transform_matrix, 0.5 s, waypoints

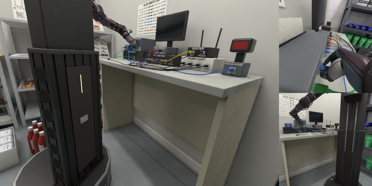R -105 -702 971, -34 -37 -86, -76 65 2, 10, tips 10 24 103, 14 54 106, 6 38 53, -9 36 47, -19 35 42. Base. Camera -623 416 939, 36 -88 -31, -92 -39 6
matrix: -0.554 -0.759 -0.342 -0.105 -0.661 0.651 -0.373 -0.702 0.505 0.019 -0.863 0.971; gripper: 0.010; thumb: 0.010 0.024 0.103; index: 0.014 0.054 0.106; middle: 0.006 0.038 0.053; ring: -0.009 0.036 0.047; little: -0.019 0.035 0.042
base: 0.000 0.000 0.000

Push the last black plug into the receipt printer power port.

matrix: -0.525 -0.786 -0.325 -0.102 -0.680 0.617 -0.395 -0.697 0.511 0.014 -0.859 0.973; gripper: 0.011; thumb: 0.012 0.023 0.105; index: 0.013 0.056 0.106; middle: 0.005 0.036 0.061; ring: -0.009 0.034 0.053; little: -0.018 0.034 0.046
